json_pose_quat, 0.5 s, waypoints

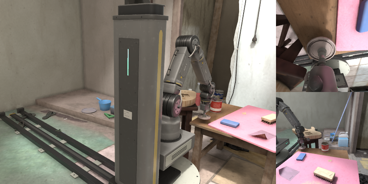R 464 -22 424, 0 0 -100, 0 -100 0, 0. Base. Camera -830 -579 962, 73 63 -27, 66 -75 2
{"arm": {"position": [0.464, -0.022, 0.424], "rotation": [0.002, 1.000, -0.002, -0.001], "gripper": 0.000}, "base": [0.000, 0.000, 0.000]}

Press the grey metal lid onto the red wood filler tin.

{"arm": {"position": [0.531, -0.030, 0.521], "rotation": [0.002, 1.000, -0.002, -0.002]}}
